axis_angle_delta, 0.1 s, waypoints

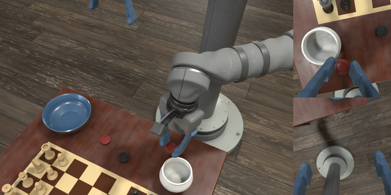R 508 -146 278, 0 0 -100, 7 -100 0, 124. L 674 190 92, 12 -2 -99, -17 -99 0, 29. Camera 1019 373 746, -51 -39 -76, -61 79 0

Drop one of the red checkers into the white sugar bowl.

right position: 0.0 0.0 0.0
left position: 3.2 3.9 0.1; rotation: -0.13 -0.99 0.00 2.8; gripper: 0.0
